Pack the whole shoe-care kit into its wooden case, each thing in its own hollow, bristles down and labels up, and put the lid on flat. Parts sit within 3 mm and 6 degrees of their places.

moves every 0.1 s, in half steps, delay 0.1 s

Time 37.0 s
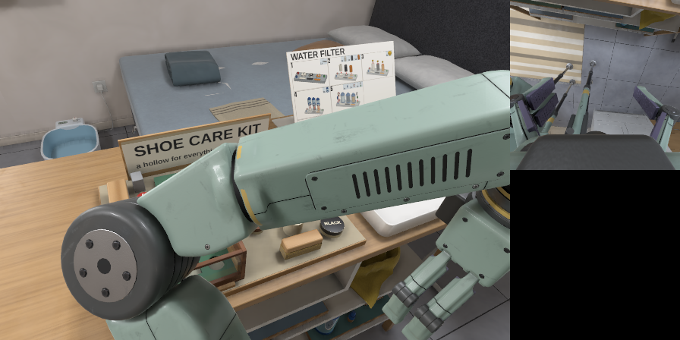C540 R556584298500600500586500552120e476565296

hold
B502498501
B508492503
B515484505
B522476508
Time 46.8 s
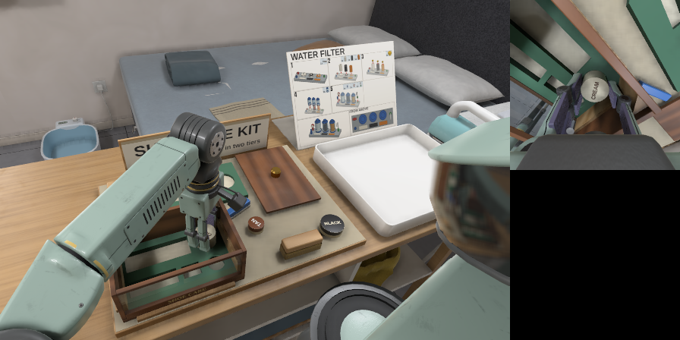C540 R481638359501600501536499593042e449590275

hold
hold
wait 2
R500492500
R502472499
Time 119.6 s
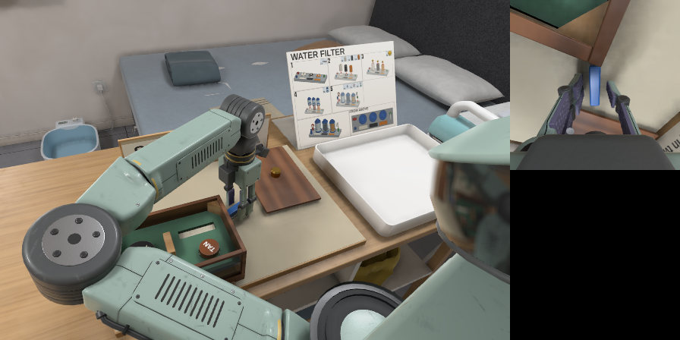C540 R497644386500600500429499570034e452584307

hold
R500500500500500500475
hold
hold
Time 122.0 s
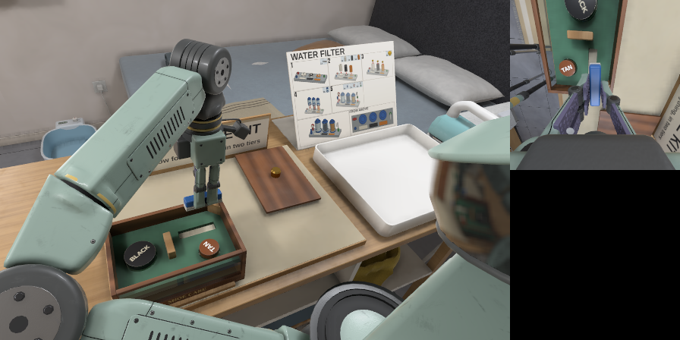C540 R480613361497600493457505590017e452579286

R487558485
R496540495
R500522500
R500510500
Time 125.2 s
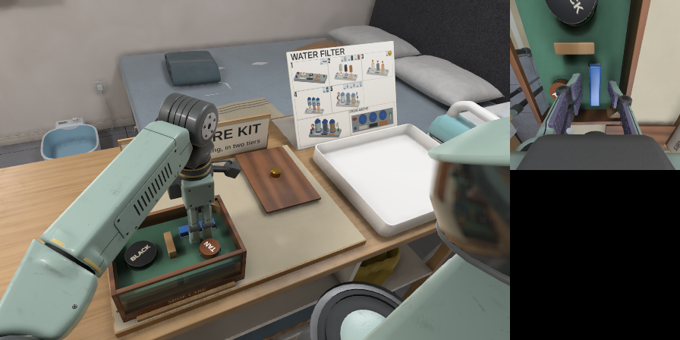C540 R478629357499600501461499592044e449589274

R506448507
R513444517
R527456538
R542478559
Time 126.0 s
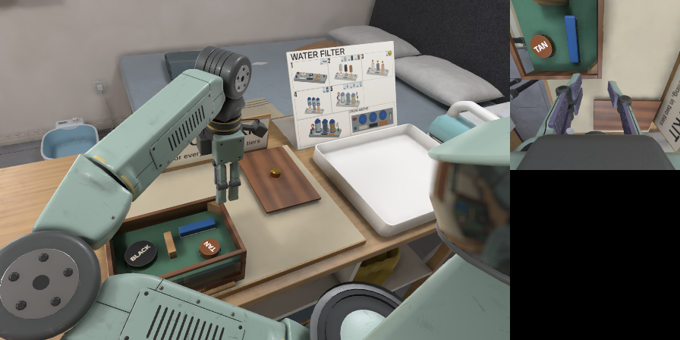C540 R491617376499600500461500592044e453578294

R562512584500502500500
R562514586
R564516586
R563518584
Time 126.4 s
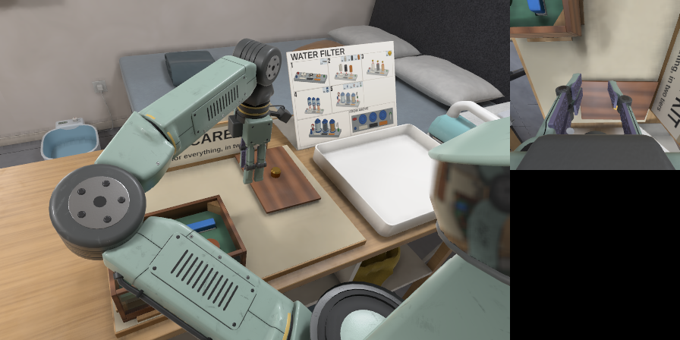C540 R504620394499600499462500593044e459575315

R562524584
R559532581
R552542573
R542548559
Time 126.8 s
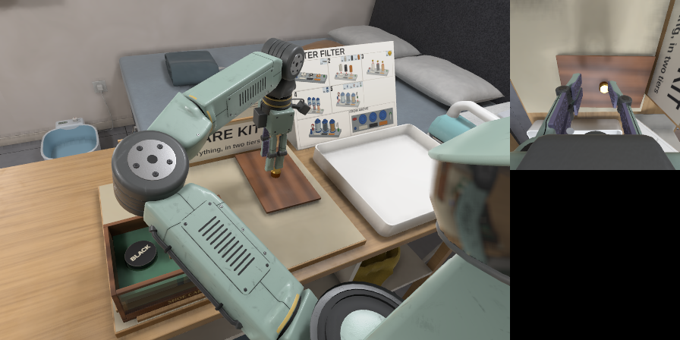C540 R517625411499600499462500593044e468576334

R527546538
R512538520
R504524507502502499500
R501512502
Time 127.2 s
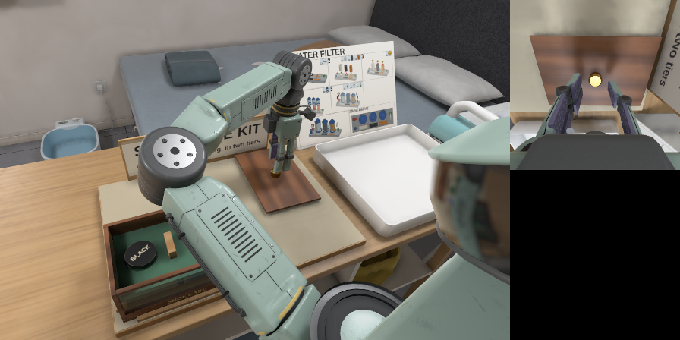C540 R522634418499600500462500593044e473581344

hold
hold
hold
R500516500
R499532498
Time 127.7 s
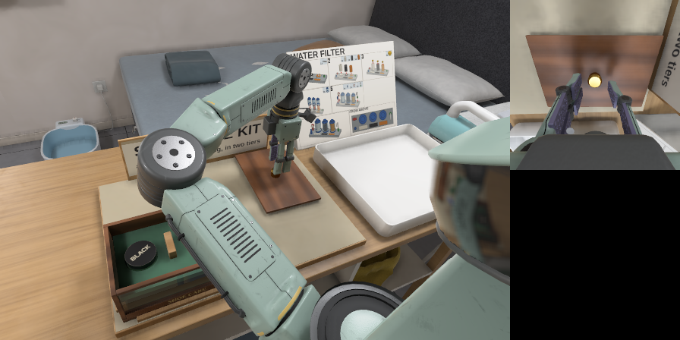C540 R522635418500600500463500593044e472581343

R499538498
R498530501
R500518500
hold
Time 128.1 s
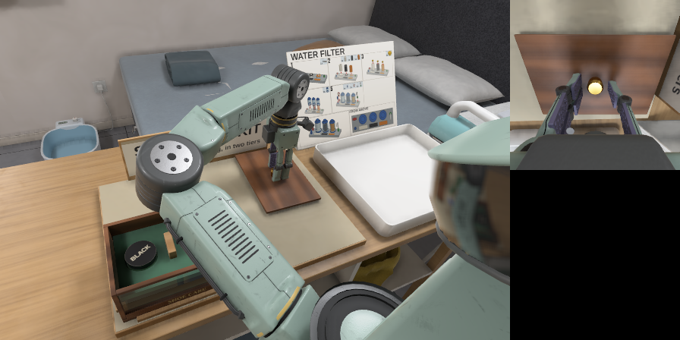C540 R522642418499600500463500593044e471585344

hold
R500500500
R500500500500500500473
hold
hold
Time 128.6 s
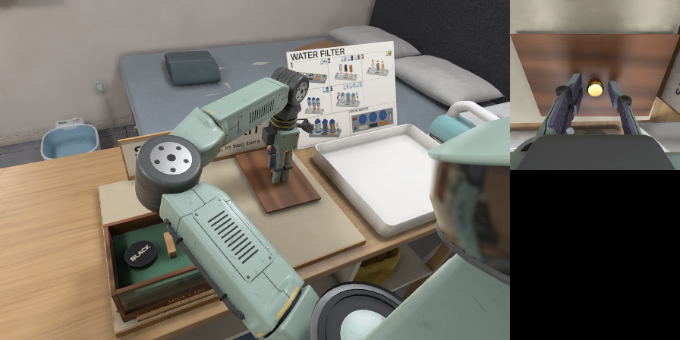C540 R522642418500600500463500593042e471585344

hold
hold
hold
hold
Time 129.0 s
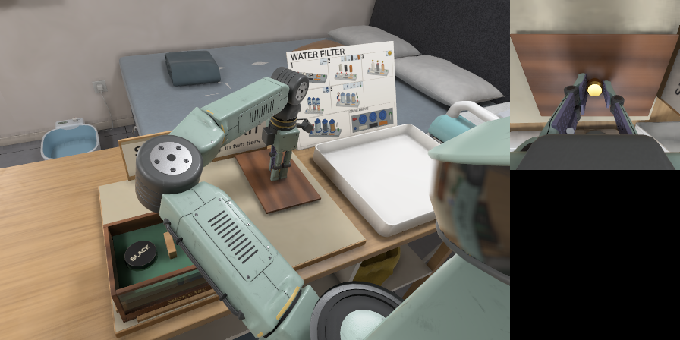C540 R522642418499600500463500593026e471585344

hold
R500496500
R500476500
R500446500
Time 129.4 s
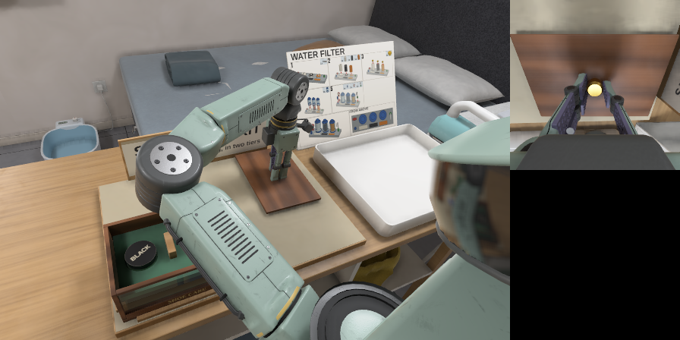C540 R522642418499600500463500593026e471585344

R502414499
R500394500
R500382500
R499386498
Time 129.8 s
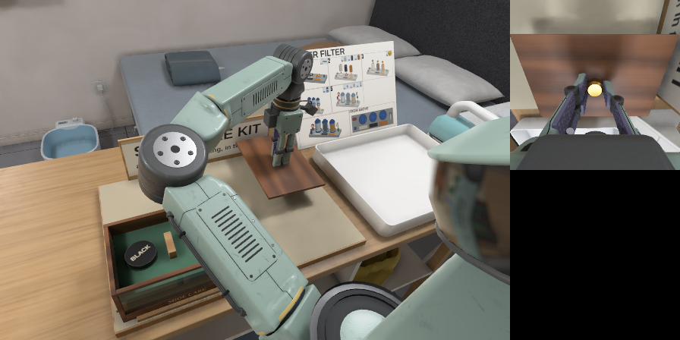C540 R522626418500600500463500593026e474578343

R493398490500506500500
R484416480500514500500
R470448461499524498500
R459474445499532498500
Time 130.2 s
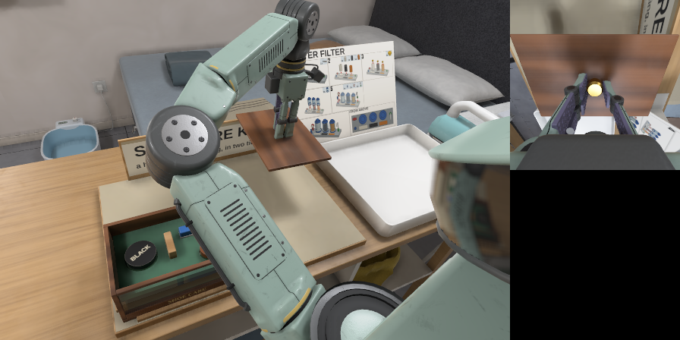C540 R520604415500600500470500595026e476569339

R451492439499536498500
R451498437498538501500
R450502433498540501500
R452504435498540499500
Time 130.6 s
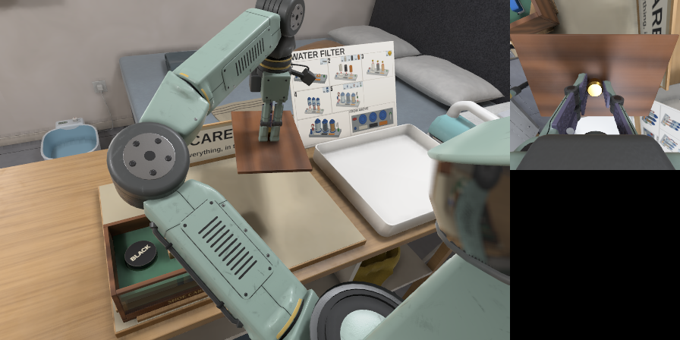C540 R510602402500600500496500600026e466572327

R450504435498540499500e459522443
R450504435498540499500e461524443
R451502437498538499500e468516438
R451502437498540499500e473506429
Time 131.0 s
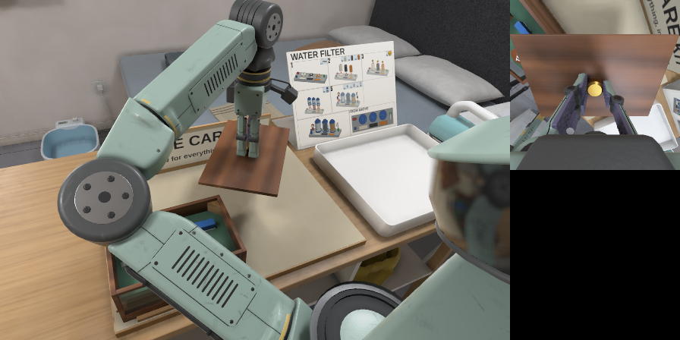C540 R500603388501600499525500597026e457577314

R450502435498540499500e475510428
R450502435498540501500e479508427
R451504437498538501500e485504425
R450504435498540501500e490500420
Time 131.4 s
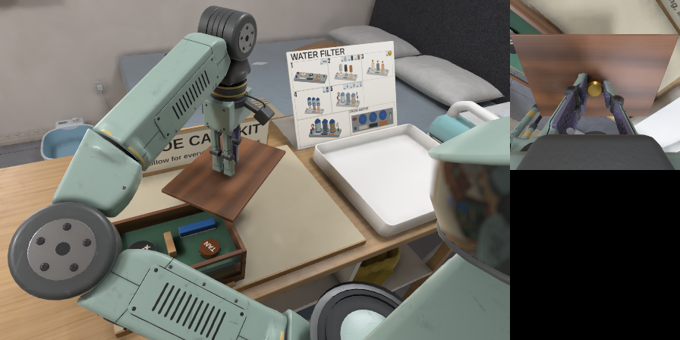C540 R489604375501600498553501585026e453578298

R450506435498540499500e497494416
R450508435498540499500e502492414
R450512435498538501500e502500420
R453514437498538501500e506502419
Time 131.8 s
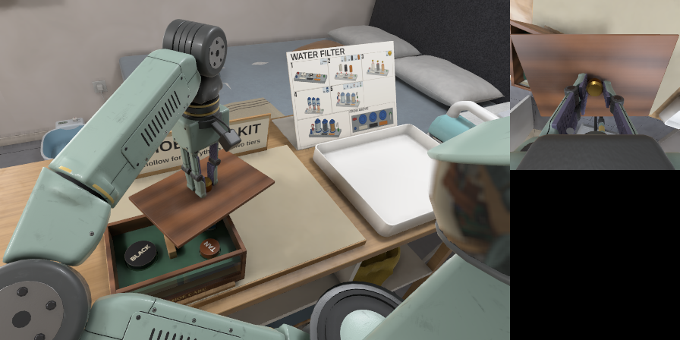C540 R480606363501600497573501569026e452578285

R454522440498538501500e512498420
R457530444498536501500e511508428
R470530461498524501500e501520454
R484528480498512501500e495524476
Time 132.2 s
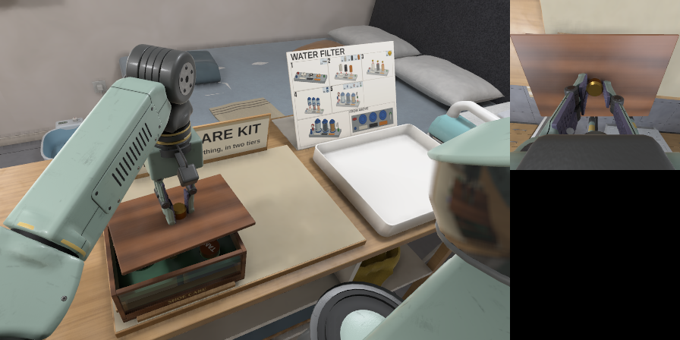C540 R470611349500600496589502546026e454579268

R493518491498506501500e495514491
R497508497
hold
hold
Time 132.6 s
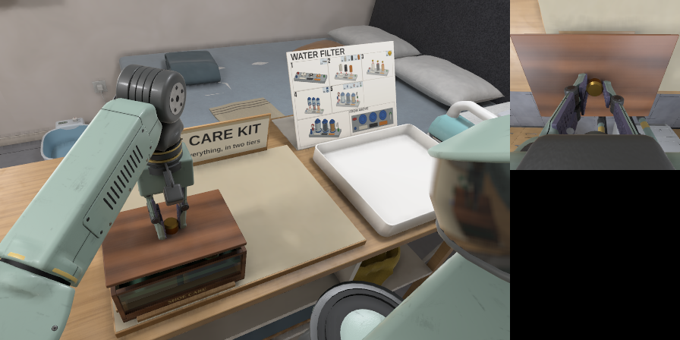C540 R468615346500600495591502540026e453583265

hold
R502500499
R502504499
R500508500502500499500
R501508502
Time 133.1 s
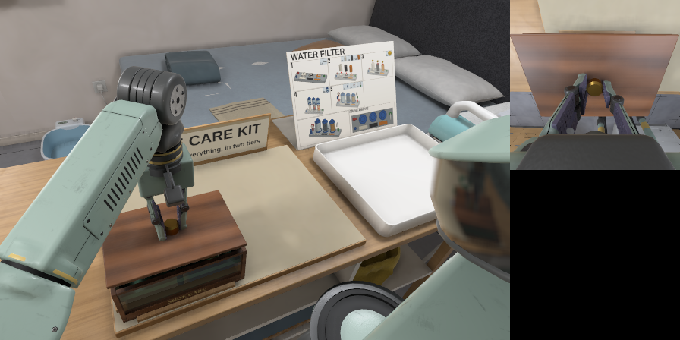C540 R468616346500600495591502541026e453583265

R503508503
R503506503
R501506502504502501500e503500489
R499508498508500500500e508498477
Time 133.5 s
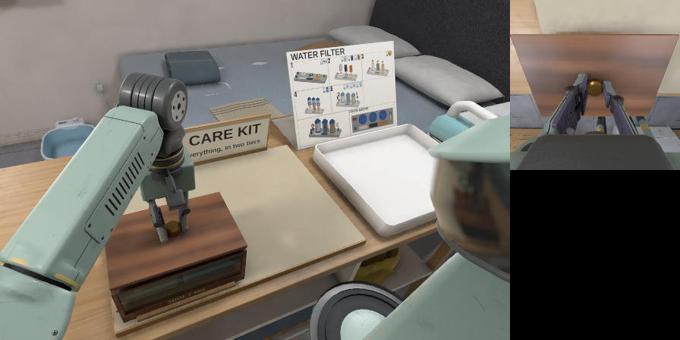C540 R468618347500600497592502540026e453584264

R499506496508500500500e507502479
R499502498e503502489
Re501498498
hold
